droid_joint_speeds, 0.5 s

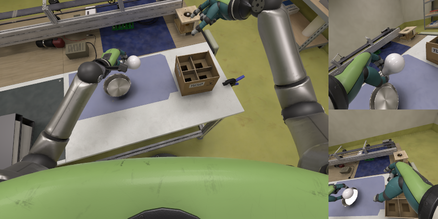R joints 40 33 -24 104 57 -72 58, 601 -123 362, 0 72 -70, 99 -8 -9, 59, tips 15 -3 124, 15 97 126, 6 44 74, -10 40 66, -21 39 60. L joints 13 29 -23 112 15 -56 36, 564 165 190, 29 -24 -93, -95 1 -30, 23, tips 16 -28 124, 24 -68 125, 7 -64 126, -10 -42 56, -22 -42 51. Camera 109 -2 726, 39 -1 -92, -3 -100 0

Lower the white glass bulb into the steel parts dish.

[0.00, 0.00, 0.00, 0.00, 0.00, 0.00, 0.00, 0.39, 0.000, 0.000, 0.000, 0.000, 0.000, 0.000, 0.000, 0.000, 0.000, 0.000, 0.000, 0.000, 0.000, 0.000, 0.000, -0.32, 0.01, 0.06, 0.06, -0.83, 0.07, 0.07, 0.91, 0.000, 0.000, 0.000, 0.000, 0.000, 0.000, 0.000, 0.000, 0.000, 0.000, 0.000, 0.000, 0.000, 0.000, 0.000]
